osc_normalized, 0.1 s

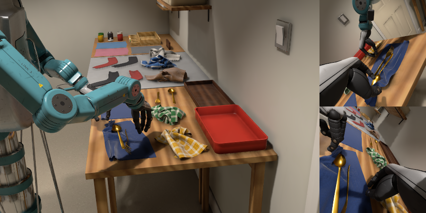R 489 -38 51, -3 2 -100, 64 77 0, 7, tips 15 36 125, 21 57 125, 4 58 126. L 352 70 67, 12 -5 -99, -92 37 -13, 13, tips 15 -27 124, 15 -67 125, 6 -44 74. Base. Camera 347 -1220 603, 17 92 -37, 98 -19 -3

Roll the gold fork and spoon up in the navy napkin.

[0.003, -0.027, 0.009, 0.000, -0.001, 0.049, 0.87, 0.000, 0.000, 0.000, 0.000, 0.000, 0.000, 0.000, 0.000, 0.000, 0.037, 0.026, 0.003, 0.006, 0.012, -0.077, 0.72, 0.000, 0.000, 0.000, 0.000, 0.000, 0.000, 0.000, 0.000, 0.000, 0.000, 0.000, 0.000]
